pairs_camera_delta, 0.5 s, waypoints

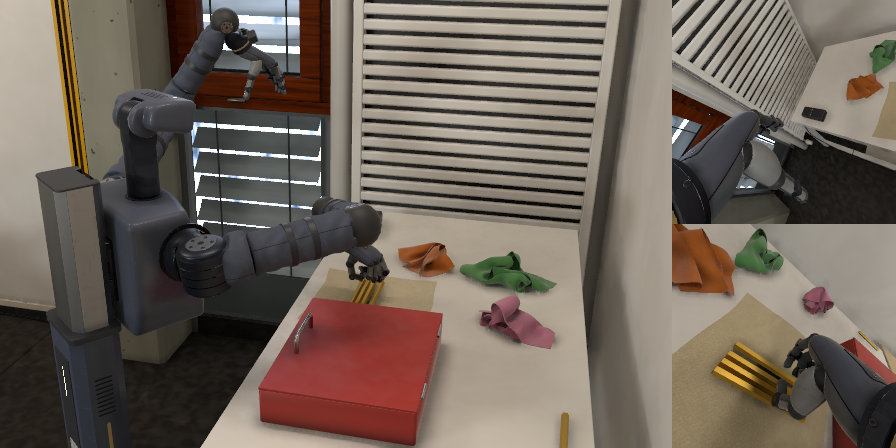R 80 153 2021, 0 93 38, 97 10 -24, 10, tips 17 29 106, 18 65 108, 7 43 74, -10 41 66, -21 39 59. L -194 -356 2139, -1 93 37, -79 22 -57, 96, tips 15 12 123, 21 -106 124, 4 -106 125, -13 -107 122, -28 -104 102. Base. Camera 1747, 0 -93 -38

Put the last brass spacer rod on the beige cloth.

R: position x=+59 y=-46 z=-128 grip=+4 thumb thumb_x=+0 thumb_y=-3 thumb_z=+0 index index_x=-1 index_y=+3 index_z=+0 middle middle_x=+0 middle_y=+1 middle_z=-1 ring ring_x=+0 ring_y=+0 ring_z=-1 little little_x=-1 little_y=+0 little_z=-1 | L: position x=+0 y=+0 z=+0 | base forward=+0 left=+0 turn_left=+0.0
